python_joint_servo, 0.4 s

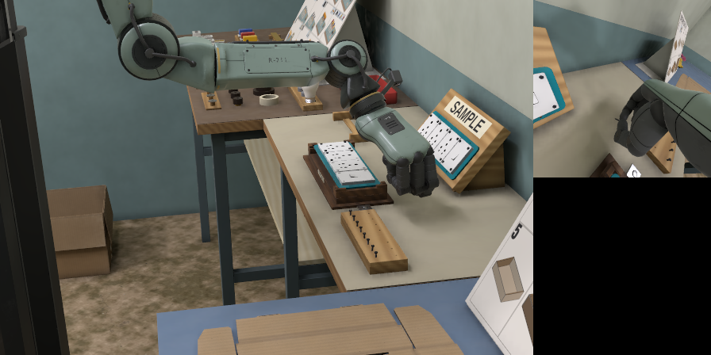R joints -15 9 77 -34 -67 80, 626 49 32, 14 9 -99, 59 -81 1, 0, tips 22 47 128, 25 65 131, 8 52 83, -13 50 74. Torso joints 794. Base. Camera 528 -1388 619, -10 93 -36, 99 9 -4
arm.servo_j([-0.265, 0.164, 1.345, -0.598, -1.173, 1.400])
arm.gripper.move(0.000)
arm.move_thumb(0.022, 0.047, 0.128)
arm.move_index(0.025, 0.065, 0.131)
arm.move_middle(0.008, 0.052, 0.083)
arm.move_ring(-0.013, 0.050, 0.074)
torso.move(0.794)
base.move(0.000, 0.000, 0.000)

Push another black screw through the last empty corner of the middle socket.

arm.servo_j([-0.300, 0.185, 1.386, -0.593, -1.257, 0.928])
arm.move_thumb(0.022, 0.048, 0.128)
arm.move_index(0.025, 0.063, 0.130)
arm.move_ring(-0.013, 0.049, 0.074)
